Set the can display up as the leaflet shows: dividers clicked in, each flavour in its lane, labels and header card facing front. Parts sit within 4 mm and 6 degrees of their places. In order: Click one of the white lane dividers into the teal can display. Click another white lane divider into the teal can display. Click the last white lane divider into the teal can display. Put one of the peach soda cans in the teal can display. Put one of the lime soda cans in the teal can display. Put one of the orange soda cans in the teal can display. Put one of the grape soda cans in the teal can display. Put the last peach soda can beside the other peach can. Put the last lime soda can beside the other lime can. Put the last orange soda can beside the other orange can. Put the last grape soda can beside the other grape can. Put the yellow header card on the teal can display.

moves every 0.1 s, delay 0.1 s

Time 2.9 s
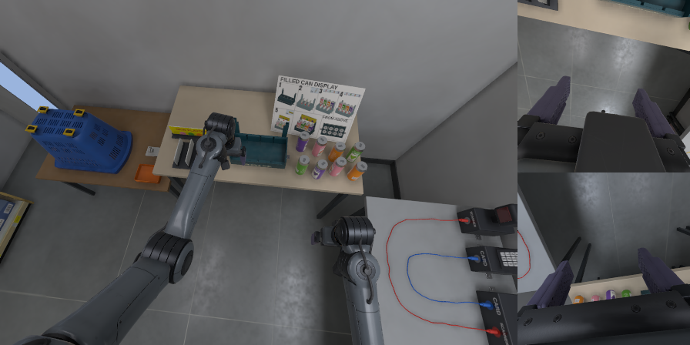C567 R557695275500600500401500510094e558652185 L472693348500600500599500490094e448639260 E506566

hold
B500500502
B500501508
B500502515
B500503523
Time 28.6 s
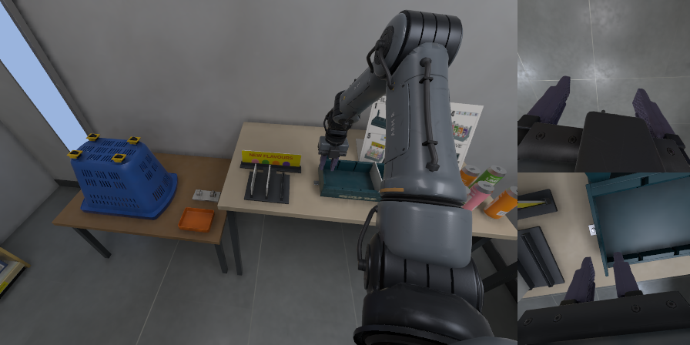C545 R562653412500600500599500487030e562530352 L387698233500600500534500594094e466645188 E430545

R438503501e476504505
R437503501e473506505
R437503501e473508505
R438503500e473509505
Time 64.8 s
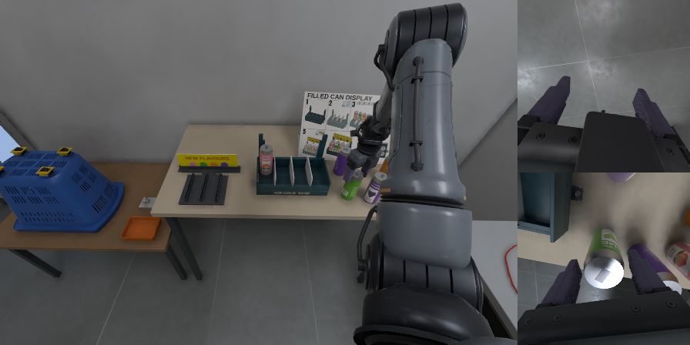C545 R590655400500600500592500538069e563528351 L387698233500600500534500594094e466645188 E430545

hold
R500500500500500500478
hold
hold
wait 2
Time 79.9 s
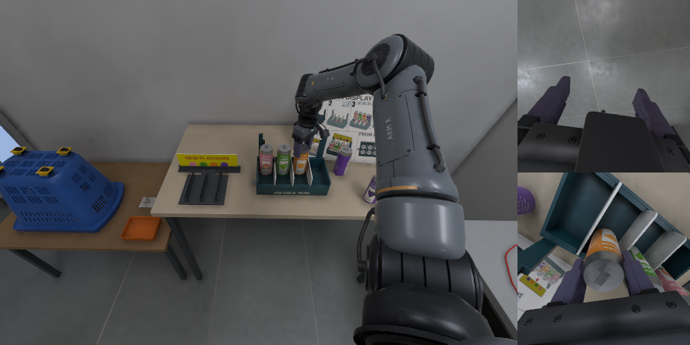C545 R543647427500600500427500432052e561541358 L387698233500600500534500594094e466645188 E430545

R500501500
hold
hold
hold
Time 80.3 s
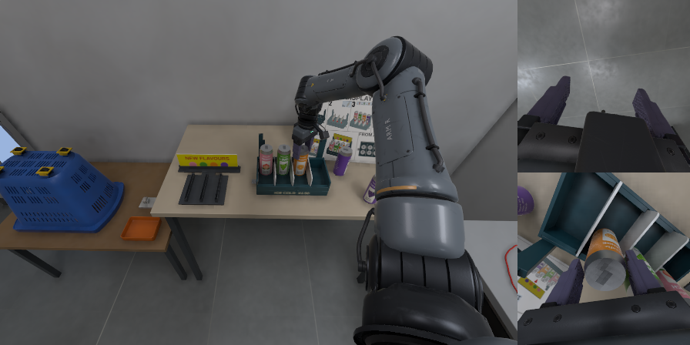C545 R543648427500600500427500432061e561542358 L387698233500600500534500594094e466645188 E430545

hold
hold
hold
R500491500
R503481499500500500507
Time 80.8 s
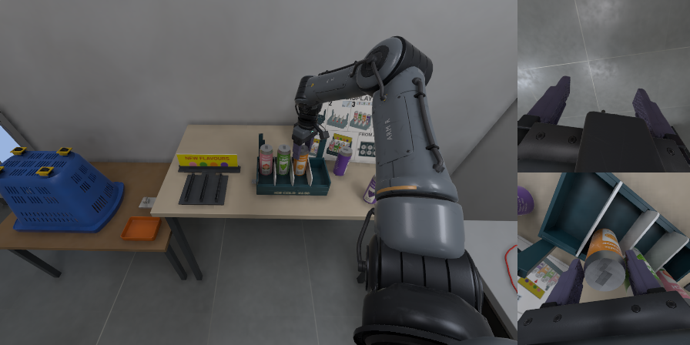C545 R543648427500600500427499432061e561542358 L387698233500600500534500594094e466645188 E430545

R512471495501499500500
R525468489500497500500
R541478482500495500500e522473480
R553493477500494500500
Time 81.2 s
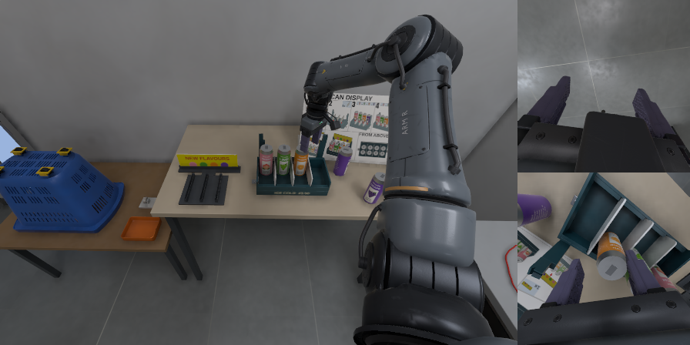C545 R550635424499600500429500430065e565534354 L387698233500600500534500594094e466645188 E430545

R557502474499494500500
R558505474499493500500
R558506475500493499500
R558506474500493499500e520490483
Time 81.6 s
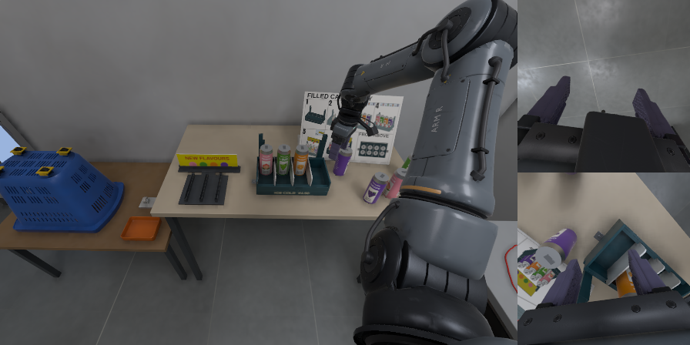C545 R575636413499600500436500423068e577526345 L387698233500600500534500594094e466645188 E430545

R558506474500493500500e517492484
R557506475500494500500
R552506477500494500500
R545506480500495500500
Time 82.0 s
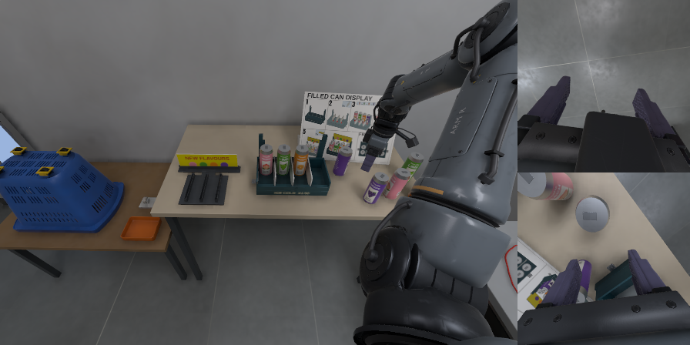C545 R601639401500600500444500417068e586523338 L387698233500600500534500594094e466645188 E430545

R528510487500497500500
R513513495
R503509499
R500503500
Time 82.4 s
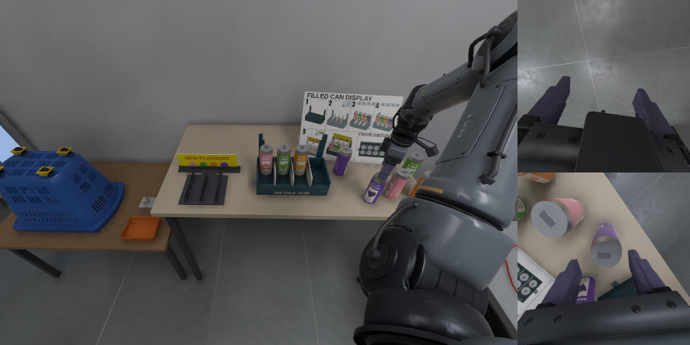C545 R611644397499600500448500415068e591525336 L387698233500600500534500594094e466645188 E430545

R500500500500500499500
hold
R500501500
R500505498500499500500
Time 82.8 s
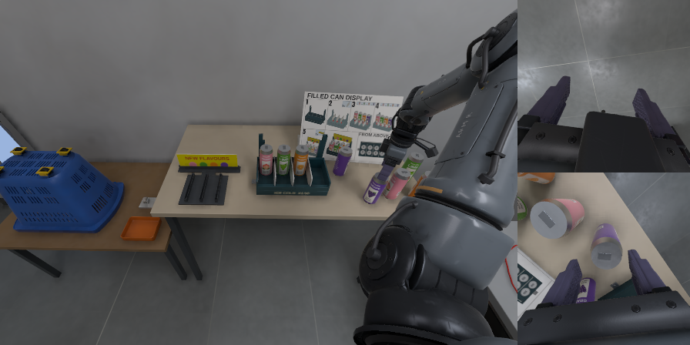C545 R611644396500600500448500415068e591525336 L387698233500600500534500594094e466645188 E430545

R499511496500498500500
R499519496
R500524499
R500521500
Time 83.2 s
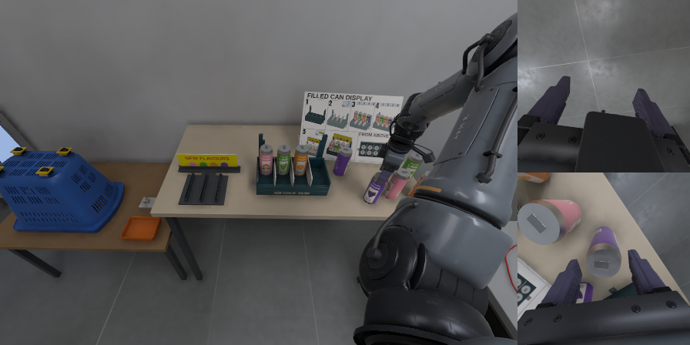C545 R611650395500600500450500414068e592527337 L387698233500600500534500594094e466645188 E430545

R500514500
R500507500
hold
hold
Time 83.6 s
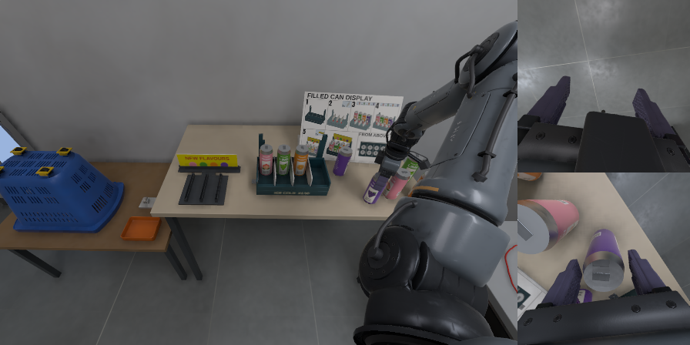C545 R611655395500600500449500414068e593532340 L387698233500600500534500594094e466645188 E430545

R500500500500499500478
hold
hold
hold
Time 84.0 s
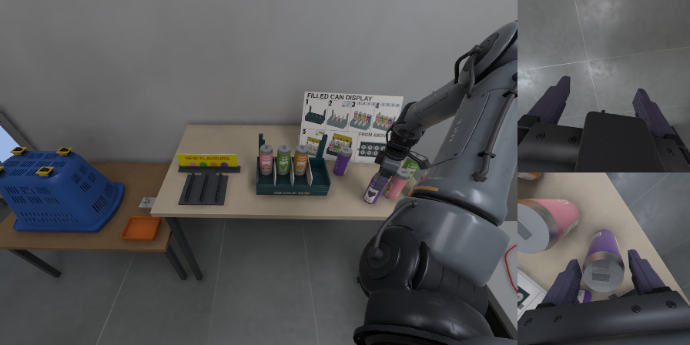C545 R611655395500600500450500413068e593532340 L387698233500600500534500594094e466645188 E430545

hold
hold
hold
hold
R499492501
